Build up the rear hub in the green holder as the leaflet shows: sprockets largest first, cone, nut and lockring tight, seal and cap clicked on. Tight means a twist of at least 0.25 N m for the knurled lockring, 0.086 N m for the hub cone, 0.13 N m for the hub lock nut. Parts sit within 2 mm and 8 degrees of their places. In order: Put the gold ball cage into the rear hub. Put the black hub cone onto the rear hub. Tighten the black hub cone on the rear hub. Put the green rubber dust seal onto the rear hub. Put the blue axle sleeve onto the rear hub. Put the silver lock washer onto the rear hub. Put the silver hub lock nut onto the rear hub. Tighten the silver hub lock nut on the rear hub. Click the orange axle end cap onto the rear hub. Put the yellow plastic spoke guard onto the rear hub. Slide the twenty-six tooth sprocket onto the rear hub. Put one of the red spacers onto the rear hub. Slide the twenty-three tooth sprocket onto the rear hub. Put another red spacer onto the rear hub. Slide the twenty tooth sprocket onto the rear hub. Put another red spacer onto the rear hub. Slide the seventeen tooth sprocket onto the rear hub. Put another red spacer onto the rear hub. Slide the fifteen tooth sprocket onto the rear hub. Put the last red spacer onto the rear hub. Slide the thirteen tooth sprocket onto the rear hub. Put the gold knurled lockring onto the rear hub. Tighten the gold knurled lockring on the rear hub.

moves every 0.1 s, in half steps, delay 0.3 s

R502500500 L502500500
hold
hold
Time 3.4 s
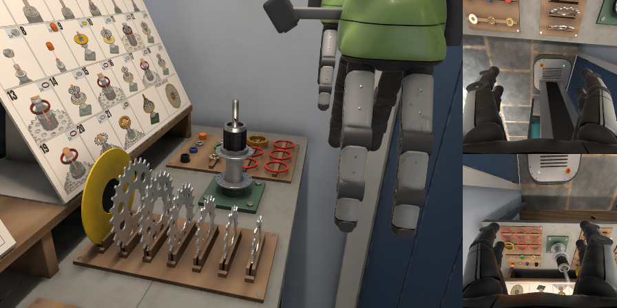C524 R541536390500600500480500402126t518426647i518574647m482574647r482426647e614499393 L530536321500600500520500598126t518574647i518426647m482426647r482574647e598497295

hold
R502498500 L502498500
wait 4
R502496500 L502496500t500499500i500501500m500501500r500499500
R502482500t500506500i500494500m500494500r500506500 L502482500t500494500i500506500m500506500r500494500
R502468500t500512500i500489500m500489500r500511500 L502468500t500488500i500512500m500512500r500488500
R502472500t500511500i500489500m500489500r500511500 L500472500t500489500i500512500m500512500r500488500
R502488500t500509499i500489499m500489499r500511499 Lt500491500i500511500m500511500r500489500
Rt500506500i500489500m500489500r500511500 Lt500494500i500511500m500511500r500489500
Rt500505500i500489500m500489500r500511500 Lt500495500i500511500m500511500r500489500
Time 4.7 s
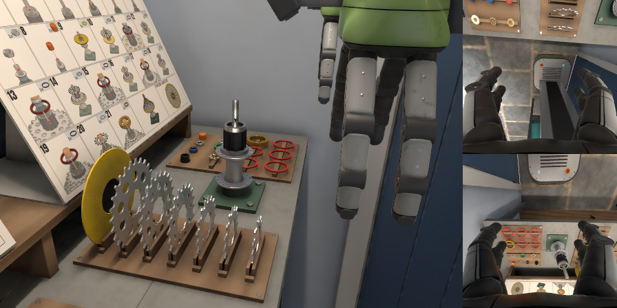C524 R541532390500600500480500402111t518437647i518564647m482564647r482436647e613496393 L530532321500600500520500598110t518563647i518437647m482437647r482563647e598494295

Rt500506500i500488500m500488500r500512500 Lt500495500i500511500m500511500r500489500
Rt500507500i500489498m500489498r500511498 Lt500493500i500511500m500511500r500489500
Rt500508500i500489494m500489494r500511494 Lt500492500i500511500m500511500r500489500 B500501499
Rt500508500i500488488m500488488r500512488 Lt500491500i500512500m500512500r500488500 B499509494
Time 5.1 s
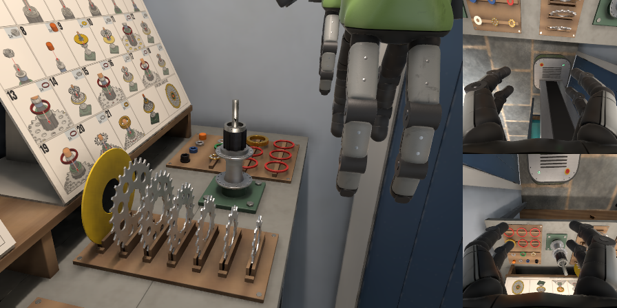C524 R541532390500600500480500402094t518443647i518553647m482553647r482447647e613496393 L530532321500600500520500598093t518557647i518448647m482448647r482552647e598494296

Rt500508498i500487486m500487486r500513486 Lt500491500i500512500m500512500r500488500 B498521487
Rt500509494i500489489m500489489r500511489 Lt500491500i500512500m500512500r500488500 B497528483
Rt500509491i500490495m500490495r500510495 Lt500492500i500512500m500512500r500488500 B497523486
Rt500510488i500497498m500497498r500503498 Lt500490500i500512500m500513500r500488500
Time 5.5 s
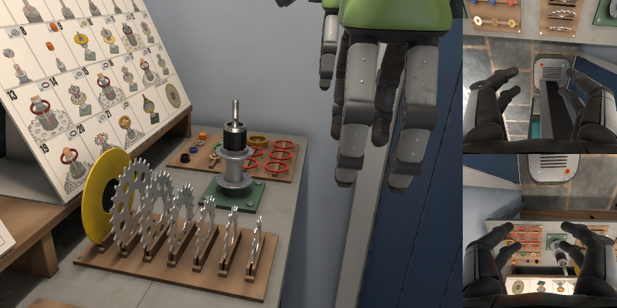C524 R542532390500600499479499402068t518453647i518537639m482537639r482463639e614496390 L529532321500600500521500598070t518547647i518461647m482461647r482539647e596494292

Rt500511490i500496500m500496500r500504500 Lt500488500i500513500m500513500r500487500
Rt500510493 Lt500488500i500512500m500512500r500488500
Rt500508497 Lt500487500i500506500m500506500r500494500
Rt500498501i500495498m500495498r500505498 Lt500487500i500505500m500505500r500495500
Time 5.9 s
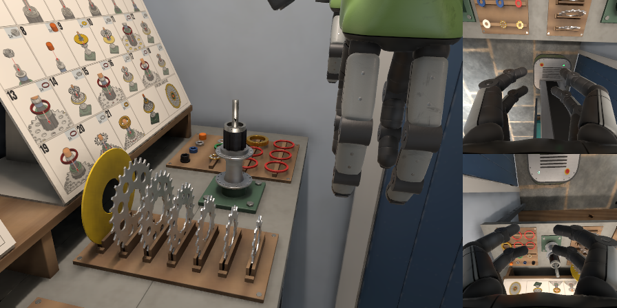C524 R542531381500600501476501403046t518465636i518527631m482527631r482473631e614496384 L528532313500600501524499597045t518536647i518475647m482475647r482525647e595494287

Rt500503500i500499500m500499500r500501500 Lt500495499i500504499m500504499r500496499
Rt500502499 Lt500493497i500514495m500513495r500486495
Ri500502501m500502501 Lt500496500i500501500m500501500r500499500
Rr500499500 Lt500494499i500506498m500506498r500494498
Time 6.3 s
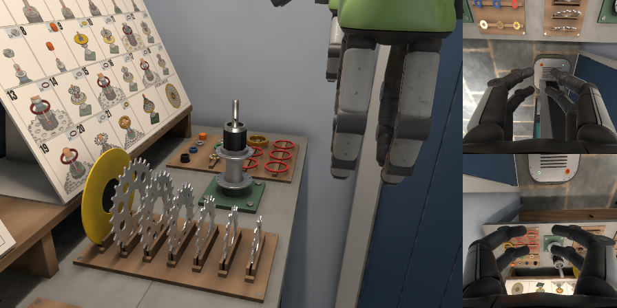C524 R543532386500600499476499403035t518472632i518523630m482523630r482477630e615496384 L528532317500600499524500597020t518520647i518484647m482484647r482516647e595494288

Lt500489497i500512495m500512495r500488495
Lt500499500i500496501m500496501r500504501
Lt500502502
L499500496498500502500
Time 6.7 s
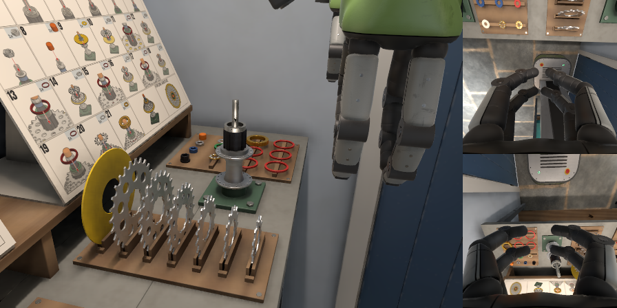C524 R542532384500600500476500403033t518475630i518524631m482524631r482476631e614496384 L528532315500600500524500597003t518512645i518493644m482493644r482507644e595494287

L496504489495498503500t500502501
L490506484493498506500
L486506481489498508500e502502500
L481506479488496511500e502500500
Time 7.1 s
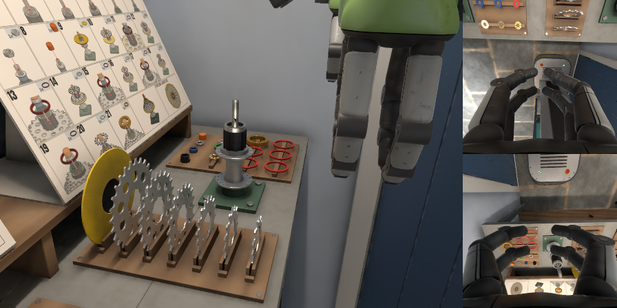C524 R542532384500600500476500403033t518475630i518524631m482524631r482476630e614496384 L528532316499600499524501597011t518514647i518487646m482487646r482513646e595494287

L479508476484494512500e502500500
L473508471483494516500e502504500
L467506468481496518500e504504497
L462504467480496523500e504502497
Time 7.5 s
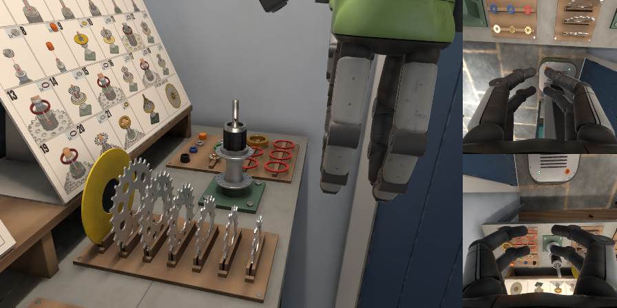C524 R542532384500600500476500403033t518475630i518524631m482524631r482476630e615496384 L524533311494599492521510597012t518514647i518486646m482486646r482514646e595495287

L457502468479496527500e504502497
L451500469479496529500e505504497
L445496471480496533500e504506497
L440490476481498537500e505506497
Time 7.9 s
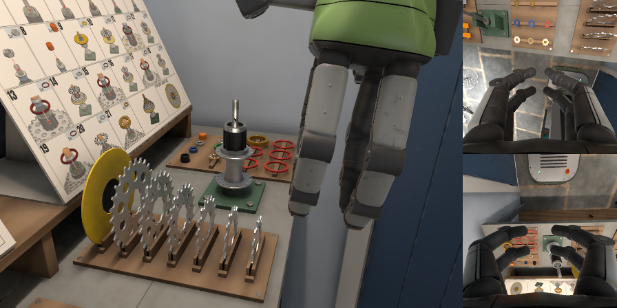C524 R542532384500600500476500403033t518475630i518524631m482524631r482476630e615496384 L515535304479595476515527595012t518514647i518486646m482486646r482514646e595495287

L437484482482502543500e507506496
L432478490485504546500e507506494
L431474500489506547500e507508494
L429470513492510549500e507508496
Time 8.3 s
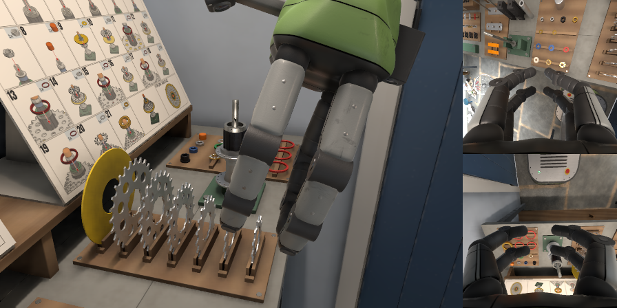C524 R542532384500600500476500403033t518475630i518524631m482524631r482476630e614496384 L502533298458583464505541591012t518514647i518486646m482486646r482514646e596496287

L432466526496514552500e509506494
L435462540501520553500e509506494
L440460557505526552500e509506494
L448462574509532551500e509508494
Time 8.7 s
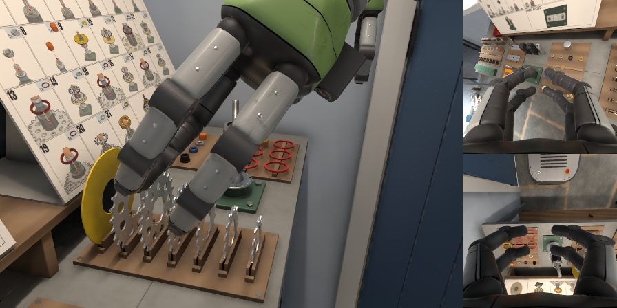C524 R542532384500600500476500403033t518475630i518524631m482524631r482476630e614496384 L486527300431563463495546588012t518514647i518486646m482486646r482514646e596497286

L459464588514536548500e509508494
L470464602520542545500e509508494
L482464612525546542500e507508494
L491464612530550537500e504506497
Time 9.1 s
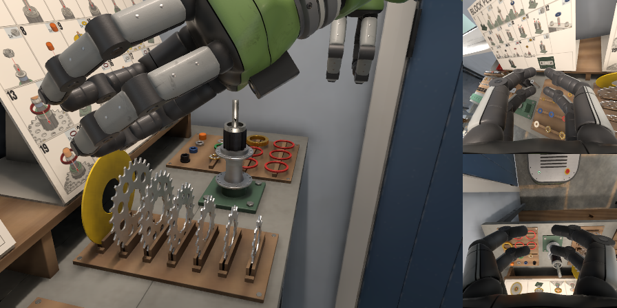C524 R542532384500600500476500403033t518475630i518524631m482524631r482476630e614496384 L475519312411540478496541591012t518514647i518486646m482486646r482514646e597498286

L495462605535550531500e498504502
L493456591540548526500e491502508
L491456575543548520500e484502512
L493458565543550511500
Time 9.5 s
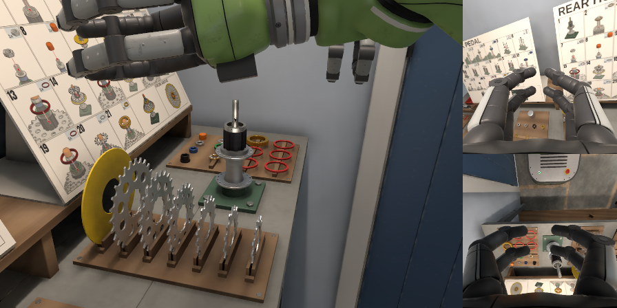C524 R542532384500600500476500403033t518475630i518524631m482524631r482476630e614496384 L471511335402515513516525595012t518514647i518486646m482486646r482514646e597499285

L500466559540552504500
L509474551536552497500e474494512
L518486545531554490500e474494512
L525494544523554483500e471496510
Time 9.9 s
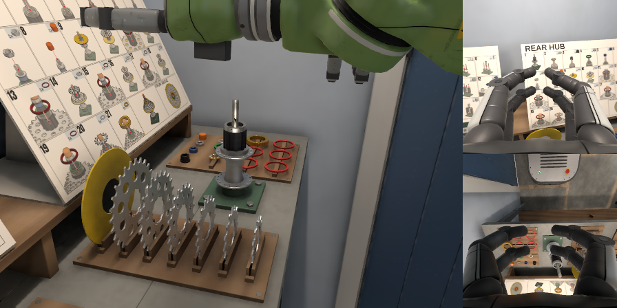C524 R542532384500600500476500403033t518475630i518524631m482524631r482476630e614496384 L470502352411496545545501589012t518514647i518486646m482486646r482514646e593500288

L533500542511554483500e471496508
L541500539500554490500e469496508
L548502535487554499500e465496507
L551506528477552507500e465496507
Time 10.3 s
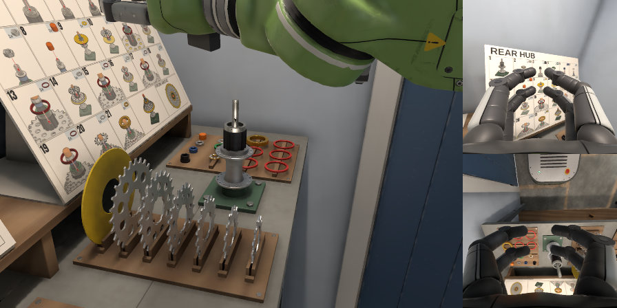C524 R542532384500600500476500403033t518475630i518524631m482524631r482476630e614496384 L474500362432491572573480566012t518514647i518486646m482486646r482514646e588499290

L551510520469550510500e462494506
Re500498500 L549520508464548512500e462496506
L544528497461544510500
L539536484459540511500
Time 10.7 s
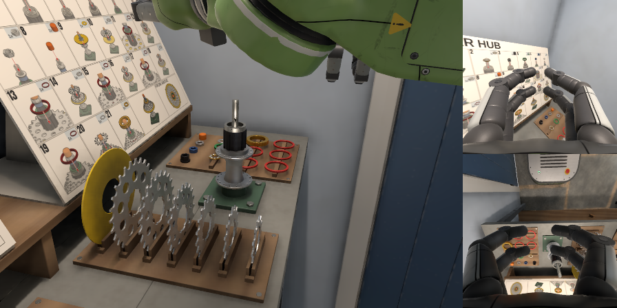C524 R542532384500600500476500403033t518475630i518524631m482524631r482476630e614496384 L484501370462500592591486538012t518514647i518486646m482486646r482514646e582498291

L533540471459536509500
L526544460458532507500
L519542453458528505500
L513542446456524505500
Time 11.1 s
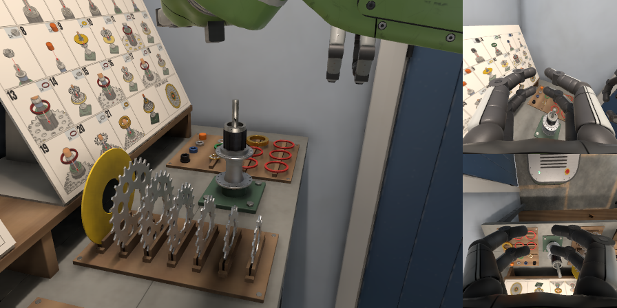C524 R542532384500600500476500403033t518475630i518524631m482524631r482476630e615496384 L494510368491526596600500509012t518514647i518486646m482486646r482514646e575496292

L508538441458522505500
L505534438460518504500
L501532436462516504500
L499526437464512503500
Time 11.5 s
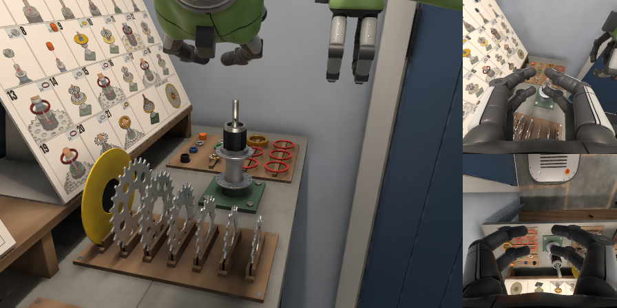C524 R542532384500600500476500403033t518475630i518524631m482524631r482476630e615496384 L497519357506552585600504491012t518514647i518486646m482486646r482514646e570492292

L496520440468510503500
L496518442470508502500
L495512448474508501500
L497510456478506501500
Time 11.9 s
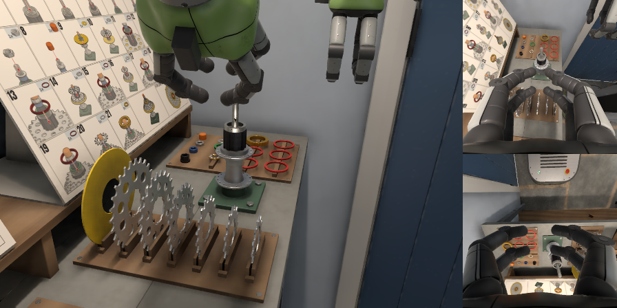C524 R542532384500600500476500403033t518475630i518524631m482524631r482476630e615496384 L497525345511570571598503482012t518514647i518486646m482486646r482514646e566489291

L496508462480504502500
L497506468484504503500
L499502478488502502500
L499500486
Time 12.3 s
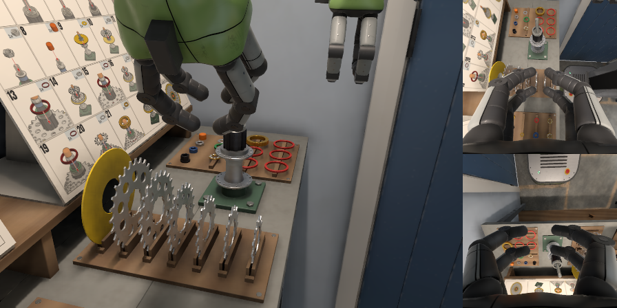C524 R542532384500600500476500403033t518475630i518524631m482524631r482476630e615496384 L496528335513581558597500477012t518514647i518486646m482486646r482514646e564487291

hold
hold
hold
hold
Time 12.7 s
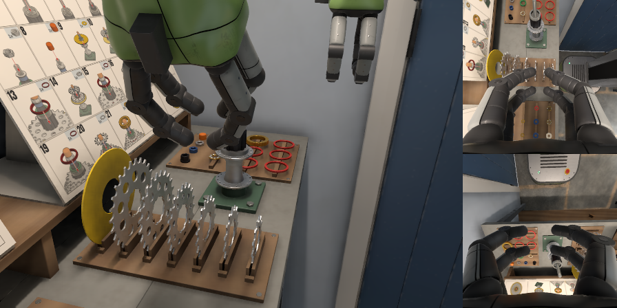C524 R542532384500600500476500403033t518475630i518524631m482524631r482476630e615496384 L495529330513585552597500476012t518514647i518486646m482486646r482514646e564486291

hold
L504498499
L504496499
hold
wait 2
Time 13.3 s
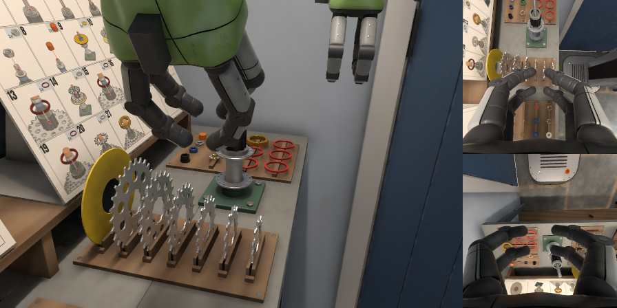C524 R542532384500600500476500403033t518475630i518524631m482524631r482476630e615496384 L495529330513585552597500476012t518514647i518486646m482486646r482514646e564486291

R481516508500476500500
R459534517500450500500
R440548525500430500500 L502500500
R431554531500420502500
R427558532500416502500
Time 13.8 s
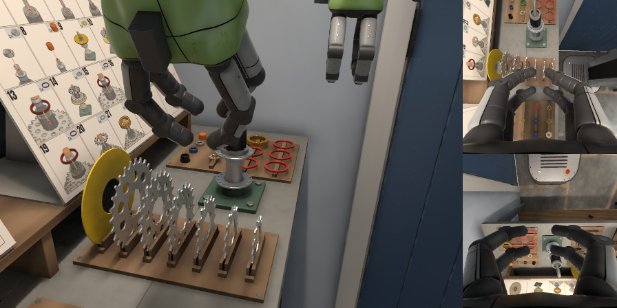C524 R539535386501600500492500400033t518475630i518525631m482525631r482476630e611497384 L496529330512585552597500476012t518514647i518486646m482486646r482514646e564486291

R427558532500416502500
R429556531500420502500
R429558531499428504500
R429558531499434504500
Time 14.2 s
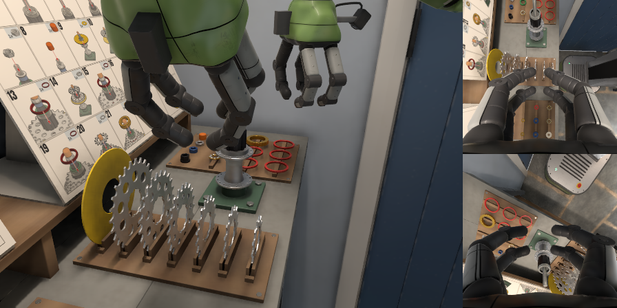C524 R524547392502600500547499412033t518475630i518525631m482525631r482476630e598500386 L495529330512585552597500476012t518514647i518486646m482486646r482514646e564486291

R427558532501440504500
R427558532501442504500
R430556529501446504500
R442546526499454504500
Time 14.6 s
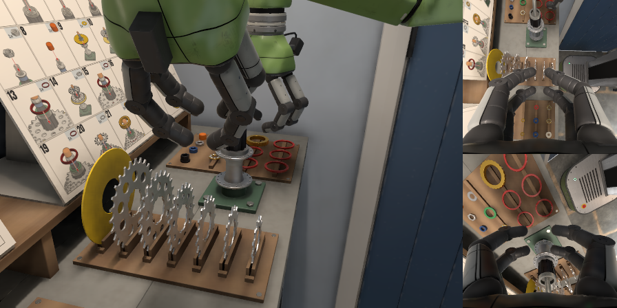C524 R509559398501600500582499443033t518475630i518525631m482525631r482476630e584501388 L495529330512585552597500476012t518514647i518486646m482486646r482514646e564486291

R457534519501464504500
R478518511501480504500
R493506504500492502500
hold
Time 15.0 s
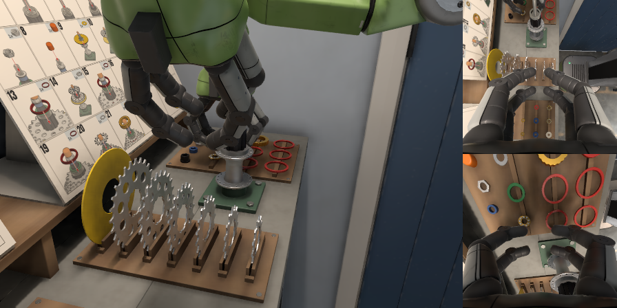C524 R497568403501600500595499470033t518475630i518525631m482525631r482476630e572499391 L495529330513585552597500476012t518514647i518486646m482486646r482514646e564486291

hold
hold
R502498500
R500504500
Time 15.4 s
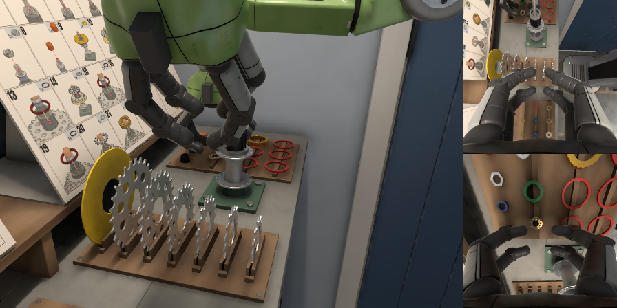C524 R495570404500600500597500476033t518475630i518525631m482525631r482476630e571499392 L496529330513585552597500476012t518514647i518486646m482486646r482514646e564486291

R494512501500500502500
R492520502
R496522501
R498520500t500506500i500494500m500494500r500505500
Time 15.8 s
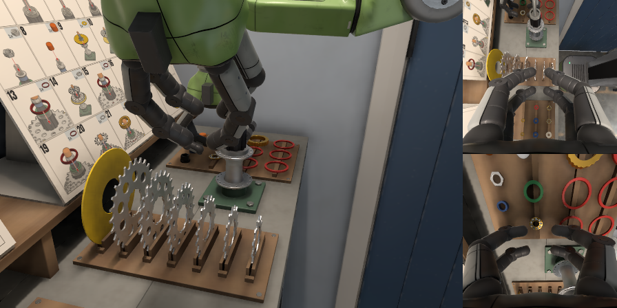C524 R495571404500600500597500476033t518475630i518525631m482525631r482476630e570499392 L495529330513585552597500476012t518514647i518486646m482486646r482514646e564486291

R502514500t500512500i500489500m500489500r500511500
R502506500t500509500i500491500m500491500r500509500
Rt500500499i500497498m500497498r500503498
Rt500499498i500496497m500498497r500502498
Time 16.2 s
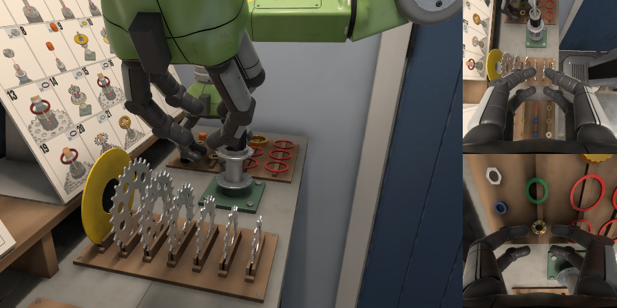C524 R493575404500600500597500476024t518481631i518520631m482520631r482480631e569500392 L495529330513585552597500476012t518514647i518486646m482486646r482514646e564486291

Ri500497497
Rt500503499i500496498m500497499r500503499
Rt500504499i500496499m500496499r500504499
Rt500505499i500495499m500496499r500504499
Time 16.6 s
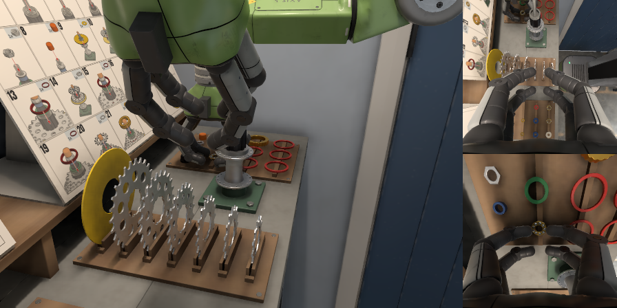C524 R494575404500600500597500476018t518482629i518516629m482515628r482485629e569500392 L495529330513585552597500476012t518514647i518486646m482486646r482514646e564486291

Rt500505499i500493498m500496499r500504499
Rt500506498i500491497m500496499r500504499
Rm500496499r500504499
Rt500507497
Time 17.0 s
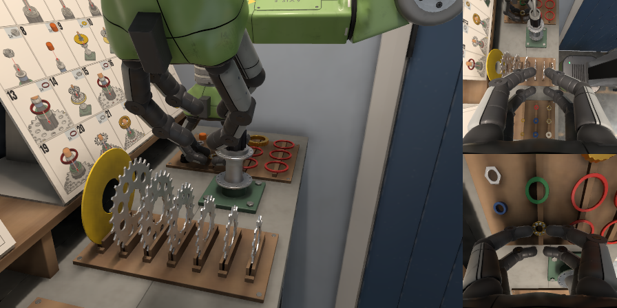C524 R494575404499600500597501476017t518483630i518516630m482511628r482489628e569500392 L495529330513585552597500476012t518514647i518486646m482486646r482514646e564486291

Ri500491496
hold
R502498502
R502494502
R502474500
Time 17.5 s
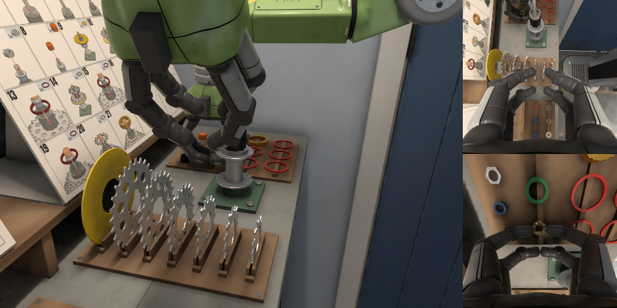C524 R494575404499600500597501476017t518483631i518516630m482508627r482492627e569500392 L495529330513585552597500476012t518514647i518486646m482486646r482514646e564486291

R502444500
R503416495t500508497i500489496m500498500r500502500
R506398491
R510392480500500498500
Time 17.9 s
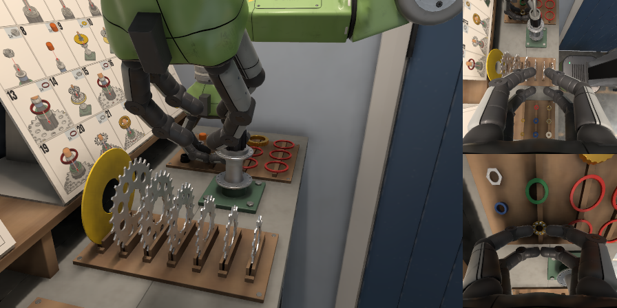C524 R494570405499600500597501476015t518484631i518516630m482508627r482492627e570499392 L495529330513585552597500476012t518514647i518486646m482486646r482514646e564486291

R513392465
R516400452t500506496i500491495m500500501r500499500
R519410443t500505497i500492496m500502501r500498501
R524434430t500504497i500493496m500503501r500497501
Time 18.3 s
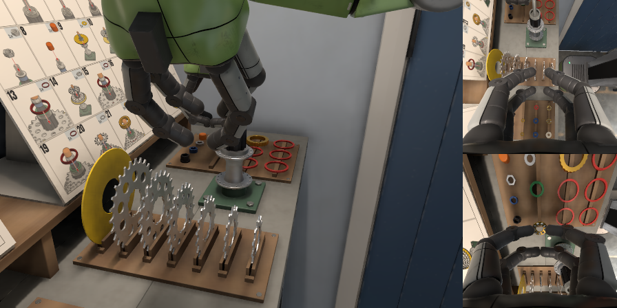C524 R495552402499600500597501476015t518485632i518516632m482507627r482493627e572493390 L495529330513585552597500476012t518514647i518486646m482486646r482514646e564486291

R528468417t500504498i500494497m500503502e519480472 Le498502500
R530496416m500502501r500498501
R525510425i500493496r500500501
R520514449t500505497i500492496m500499499r500501500
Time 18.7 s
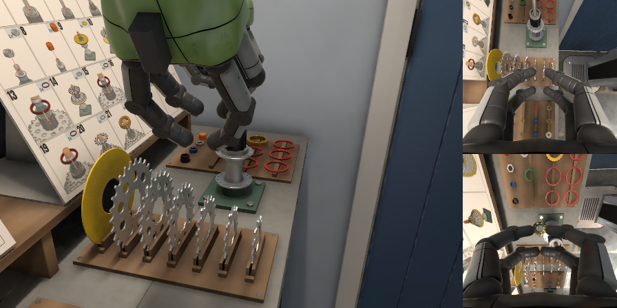C524 R498536389499600500597501476015t518485631i518516632m482509628r482491628e576488385 L495529330513585552597500476012t518514647i518486646m482486646r482514646e564486291

R509508476
hold
Rm500499500
hold
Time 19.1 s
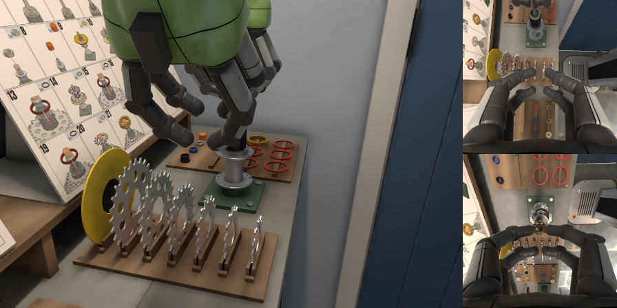C524 R503538376500600501597500476015t518485632i518516632m482509628r482491629e579490381 L495529330513585552597500476012t518514647i518486646m482486646r482514646e564486291

Rm500499500
R504498499
R506496499
hold
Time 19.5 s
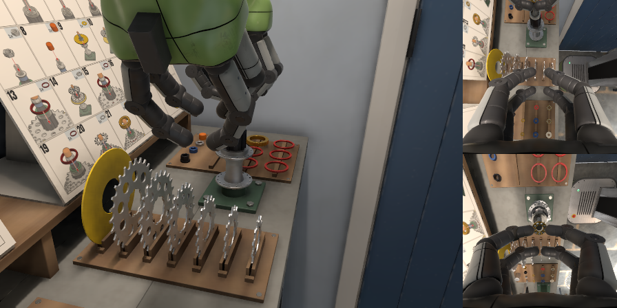C524 R502538376500600500597500476015t518485632i518516632m482509628r482491629e578490381 L495529330513585552597500476012t518514647i518486646m482486646r482514646e564486291

hold
hold
R498498500m500501500
R496500501
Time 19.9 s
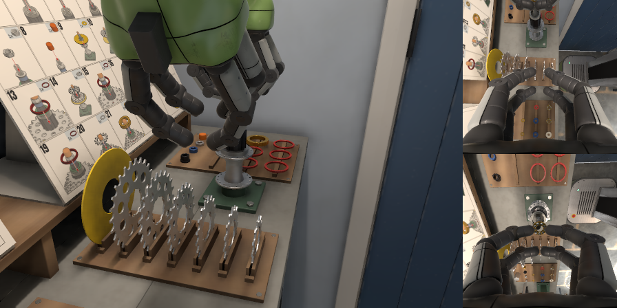C524 R503538376500600500597500476015t518485632i518516632m482508628r482491629e579490381 L495529330513585552597500476012t518514647i518486646m482486646r482514646e564486291

R498502500
R502504500
R502506500
R502510500m500499500
R502516500
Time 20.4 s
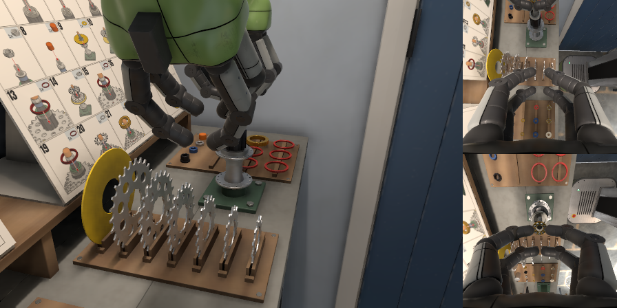C524 R502538376500600500597500476015t518485632i518516632m482509628r482491629e578490381 L495529330513585552597500476012t518514647i518486646m482486646r482514646e564486291

R502520500
R502524500
R502526500
R502526500
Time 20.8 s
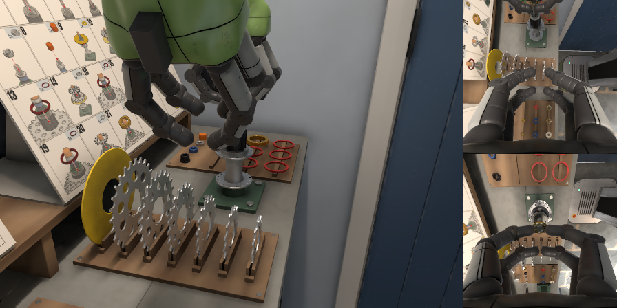C524 R502541376500600500597500476015t518485632i518516632m482508628r482491629e578491381 L495529330513585552597500476012t518514647i518486646m482486646r482514646e564486291

R504526499
R502518500
R502512500t500504498i500494497
Rt500501499i500498499
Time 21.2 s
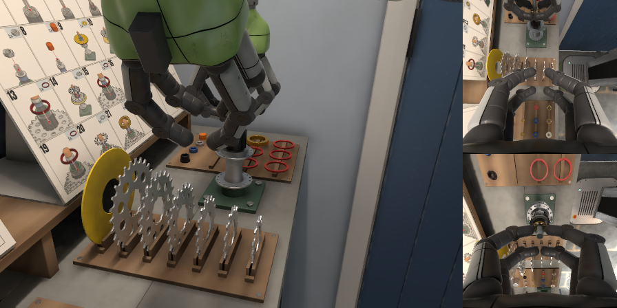C524 R502546376500600500597500476015t518485632i518516632m482508628r482491629e579494381 L495529330513585552597500476012t518514647i518486646m482486646r482514646e564486291

R502496500t500499500i500501500m500501500r500499500
Rt500498500m500502500r500498500
Rt500497500i500503500m500503500r500497500
Rt500495500i500506500m500509501r500492501
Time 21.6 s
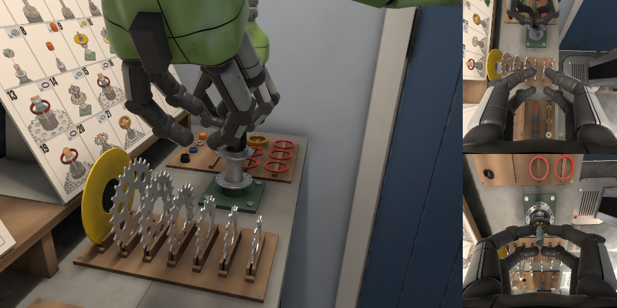C524 R502548376500600500597500476015t518484631i518516632m482508628r482491629e579495381 L495529330513585552597500476012t518514647i518486646m482486646r482514646e564486291

Rt500491499i500510499m500514501r500487501
Rt500494499i500506499m500513502r500488501
Rr500492501
Rr500496501
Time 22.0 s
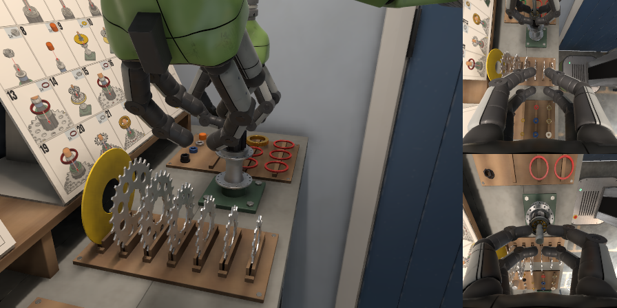C524 R502548376500600500597500476023t518480632i518520632m482513629r482486629e579494381 L495529330513585552597500476012t518514647i518486646m482486646r482514646e564486291

hold
R502494502
R500470508
R497450515500502500500
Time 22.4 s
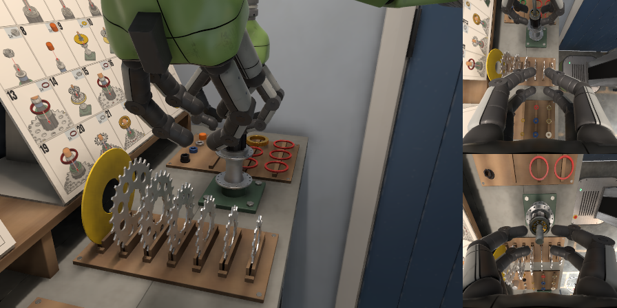C524 R502548376500600500597500476033t518475631i518524631m482524630r482476630e579494381 L495529330513585552597500476012t518514647i518486646m482486646r482514646e564486291

R494450522500512500500
R492466530500526500500t500504500i500497500m500497500r500503500
R487474544500542500500t500504499i500497499m500497499r500503499
R483480555500554500500t500505499i500494498m500494498r500506498
